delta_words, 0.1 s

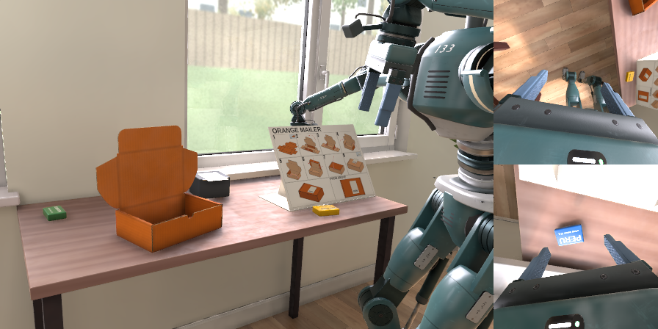R 234 299 1606, 7 100 -6, -56 -1 -83, 102. L 234 41 715, -14 98 17, 1 -17 99, 102. Base. Camera 410, 1 20 98, 100 -4 0

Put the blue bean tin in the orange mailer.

R right 11 down 25 away 15 cw 2 L right 0
